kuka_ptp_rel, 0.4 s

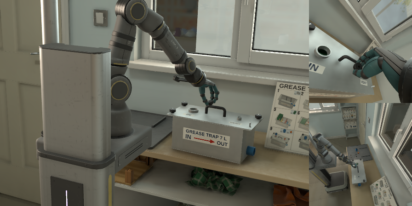R joints 35 7 2 131 -18 -8 10, 442 -227 223, 17 -16 -97, 88 -42 22, 19, tips 12 24 104, 18 56 105, 3 56 105. Torso joints 575. Base. Camera -1167 -706 692, 88 39 -28, 42 -91 3

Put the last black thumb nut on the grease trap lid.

PTP_REL {A1 42.05, A2 7.58, A3 39.50, A4 -5.91, A5 -20.16, A6 7.72, A7 8.55}
GRIP(4.3)
